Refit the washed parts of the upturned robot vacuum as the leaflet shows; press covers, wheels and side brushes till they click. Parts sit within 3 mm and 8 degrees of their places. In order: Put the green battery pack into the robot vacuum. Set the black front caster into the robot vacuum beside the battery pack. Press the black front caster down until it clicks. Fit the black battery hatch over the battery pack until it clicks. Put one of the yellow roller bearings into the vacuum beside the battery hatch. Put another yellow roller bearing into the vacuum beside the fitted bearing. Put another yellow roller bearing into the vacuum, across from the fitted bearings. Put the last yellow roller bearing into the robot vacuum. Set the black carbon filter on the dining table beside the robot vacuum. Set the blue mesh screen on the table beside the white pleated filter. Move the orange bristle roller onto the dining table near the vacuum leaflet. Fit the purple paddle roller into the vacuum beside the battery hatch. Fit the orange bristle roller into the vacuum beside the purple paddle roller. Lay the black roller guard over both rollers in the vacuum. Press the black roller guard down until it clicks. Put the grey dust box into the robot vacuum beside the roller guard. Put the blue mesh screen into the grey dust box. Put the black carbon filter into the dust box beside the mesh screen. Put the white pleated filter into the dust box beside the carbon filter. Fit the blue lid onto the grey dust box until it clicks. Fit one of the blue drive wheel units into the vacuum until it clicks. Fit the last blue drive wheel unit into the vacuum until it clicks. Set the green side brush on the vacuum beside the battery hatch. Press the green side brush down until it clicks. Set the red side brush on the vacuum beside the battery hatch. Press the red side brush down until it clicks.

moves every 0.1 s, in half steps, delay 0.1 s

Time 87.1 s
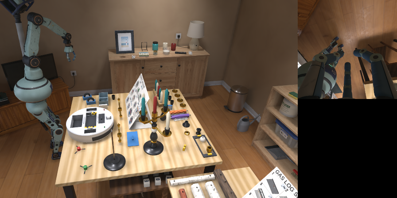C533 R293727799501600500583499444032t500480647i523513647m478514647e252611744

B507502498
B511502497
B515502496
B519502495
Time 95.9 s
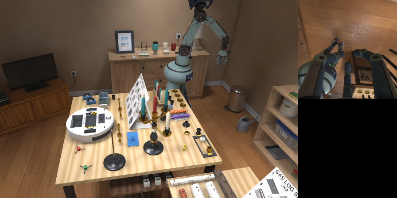C533 R699727786500600499476499403032t500480647i523513647m478514647e635611804

B543522425
B544523424
B545523422
B546524420
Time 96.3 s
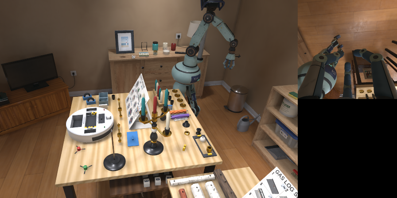C533 R710727758500600499455499411032t500480647i523513647m478514647e652611790

B548525417
B549525416
B549525415
B549525415
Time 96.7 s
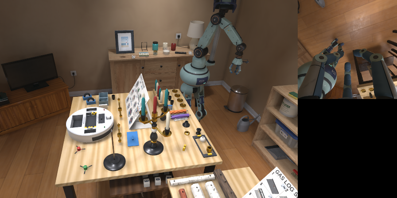C533 R715727727499600499434499425032t500480647i523513647m478514647e666611771

B550525414
B551526413
B551526412
B551526412
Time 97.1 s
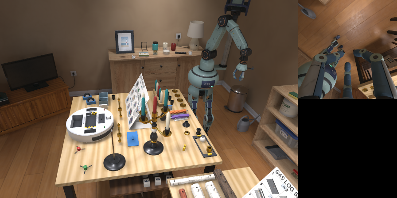C533 R710727693499600500416499445032t500480647i523513647m478514647e676611749

B551525413
B551526413
B550525414
B550525413
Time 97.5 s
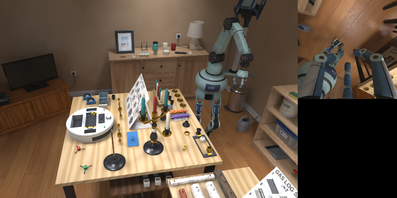C533 R698727661499600500405499469032t500480647i523513647m478514647e679611724

B549525415
B548525416
B548525416
B547524419
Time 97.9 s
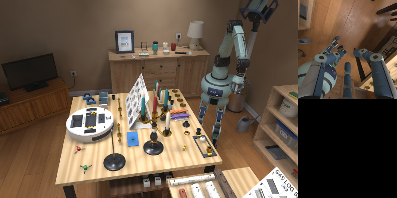C533 R678727634499600500400499494032t500480647i523513647m478514647e676611700

B547524420
B545524422
B543523425
B543522425
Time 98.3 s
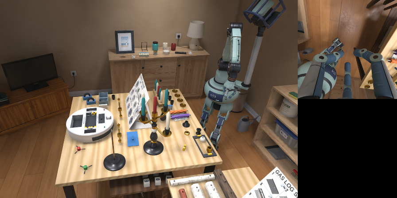C533 R654727615499600500402499518032t500480647i523513647m478514647e668611680

B542522427
B540521431
B538520434
B536519437
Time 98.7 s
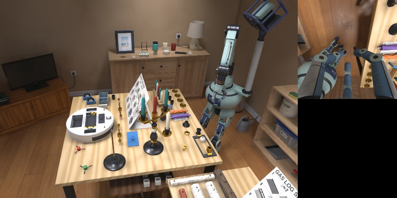C533 R628727603499600500408499539032t500480647i523513647m478514647e656611663

B535519439
B533518442
B531517446
B529516449
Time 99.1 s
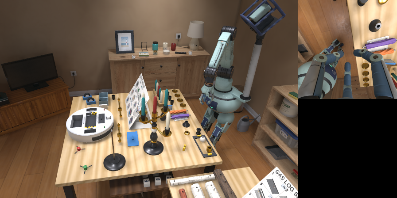C533 R606727597500600501417499555032t500480647i523513647m478514647e644611652

B527515452
B525514455
B523513459
B521512463
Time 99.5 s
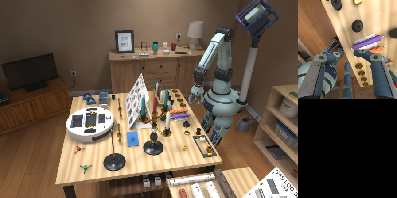C533 R587727596500600501425499567032t500480647i523513647m478514647e634611644

B518511468
B516509472
B514508475
B512507479
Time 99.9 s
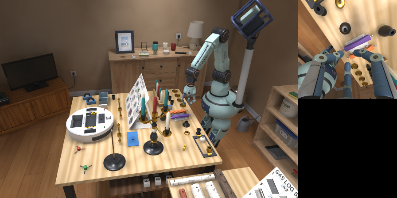C533 R575727596500600501432499573032t500480647i523513647m478514647e626611640

B509506483
B507504488
B505503492
B502501496
